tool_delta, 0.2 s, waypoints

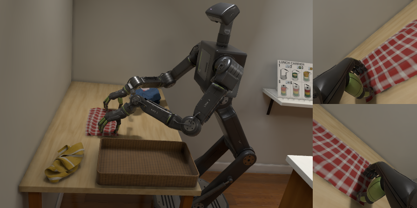R -176 702 1548, -13 99 -1, -98 -13 -12, 53, tips 15 13 124, 21 81 125, 4 82 125, -12 82 121, -27 84 109. L -156 701 1283, -14 99 -2, 98 14 12, 52, tips 16 -15 125, 21 -81 125, 4 -81 125, -12 -82 121, -28 -84 109. Base. Camera 722, 5 38 93, 99 -13 0

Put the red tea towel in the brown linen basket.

R499490502500500500504t500496500i500500500m500501500r500500500l500500500 L499514502500500500507t500507500i500499500m500500500r500500500l500501500 B500500500
